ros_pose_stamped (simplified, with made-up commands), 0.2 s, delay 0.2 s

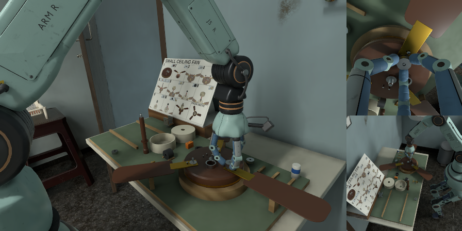R 410 -179 857, -1 0 -100, -97 24 1, 21, tips 0 -19 146, 16 9 146, -16 8 147. Base. Camera -77 -395 1198, 72 60 -35, 62 -78 -8
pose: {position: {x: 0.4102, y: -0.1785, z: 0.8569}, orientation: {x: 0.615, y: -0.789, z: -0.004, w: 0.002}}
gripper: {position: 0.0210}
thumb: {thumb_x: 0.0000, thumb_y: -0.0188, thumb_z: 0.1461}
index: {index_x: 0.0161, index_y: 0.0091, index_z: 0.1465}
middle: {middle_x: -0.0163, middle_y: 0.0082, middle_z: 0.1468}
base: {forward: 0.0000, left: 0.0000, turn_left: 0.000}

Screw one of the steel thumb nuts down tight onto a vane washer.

pose: {position: {x: 0.4105, y: -0.1777, z: 0.8587}, orientation: {x: 0.758, y: -0.652, z: -0.004, w: 0.003}}
gripper: {position: 0.0233}
thumb: {thumb_x: 0.0000, thumb_y: -0.0209, thumb_z: 0.1461}
index: {index_x: 0.0181, index_y: 0.0099, index_z: 0.1465}
middle: {middle_x: -0.0186, middle_y: 0.0096, middle_z: 0.1468}
base: {forward: 0.0001, left: 0.0002, turn_left: 0.000}
